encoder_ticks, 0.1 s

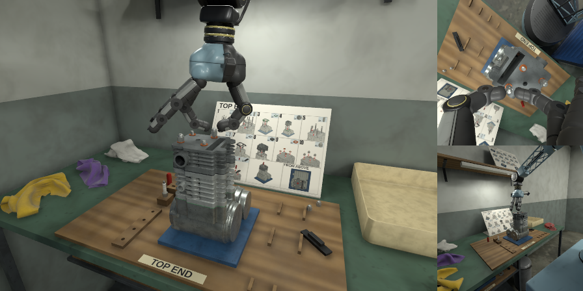R joints 58 29 58 100 -23 67 -122, 654 -148 286, -4 7 -100, -62 78 8, 14, tips 0 -20 158, 30 125 157, 0 17 160, -30 125 157. Torso joints 455. Base. Camera 204 -407 442, 82 45 -35, 48 -88 -1
2708,2382,2702,3189,1790,2815,657,14,0,-20,158,30,125,157,0,17,160,-30,125,157,455,0,0,2048

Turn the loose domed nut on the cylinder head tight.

2706,2383,2701,3189,1790,2815,659,9,0,-16,158,30,125,157,0,14,160,-30,125,157,455,0,0,2048
